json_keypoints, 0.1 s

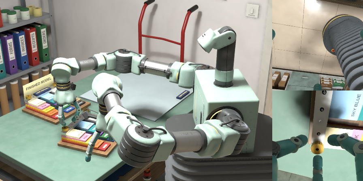R 629 -250 950, 0 0 -100, -67 75 0, 39, tips 0 -27 146, 24 14 146, -24 14 147. L 428 150 1049, 0 0 -100, 0 -100 0, 142, tips 0 82 147, 71 -41 147, -71 -41 147. Base. Camera 369 1353 1840, -2 -90 -43, -100 3 -1
{"right": {"points": [629.3, -250.1, 1069.7, 648.9, -272.3, 949.7, 609.6, -228.2, 949.6], "thumb": [0.0, -27.4, 146.3], "index": [24.0, 13.7, 146.5], "middle": [-23.8, 14.0, 146.8]}, "left": {"points": [428.6, 150.3, 1169.1, 428.5, 69.3, 1049.0, 428.4, 231.4, 1049.2], "thumb": [0.0, 82.0, 146.6], "index": [71.1, -41.0, 146.5], "middle": [-71.1, -41.0, 146.5]}, "base": [0.0, 0.0, 0.000]}

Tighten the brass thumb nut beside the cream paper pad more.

{"right": {"points": [637.9, -231.3, 1070.3, 662.3, -247.7, 950.3, 613.0, -215.4, 950.3], "thumb": [0.0, -27.5, 146.3], "index": [24.2, 13.7, 146.4], "middle": [-23.1, 13.4, 146.9]}, "left": {"points": [428.6, 150.5, 1169.1, 428.4, 69.5, 1049.1, 428.3, 231.6, 1049.1]}, "base": [0.1, 0.1, 0.000]}
